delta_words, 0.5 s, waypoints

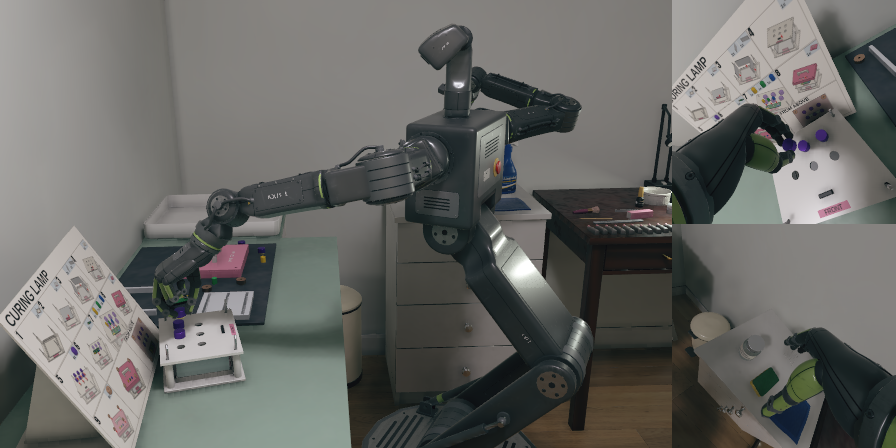R 378 402 2164, -1 100 2, -34 -2 94, 96, tips 15 -12 123, 21 106 124, 4 106 125, -13 107 122, -28 104 102. L -307 532 1122, 0 100 1, 96 0 27, 13, tips 14 -33 125, 25 -62 126, 6 -59 125, -10 -43 56, -22 -42 51. Base. Camera 661, -1 31 95, 100 2 0

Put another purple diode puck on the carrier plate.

R left 1t500500500i500500500r500500500 L right 5 down 28 near 36 tipaway 0 close 13t502487496i498509497m500504498r500500500l501501501 B500500500
